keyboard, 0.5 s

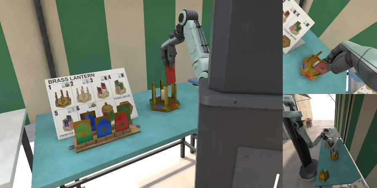R 147 181 993, 7 99 11, -56 -5 83, 0, tips 20 47 148, 31 65 150, 8 65 149, -13 51 67. Base. Camera 1240, -2 33 94, 100 6 0

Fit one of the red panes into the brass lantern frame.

> a1 f5 w6 l1
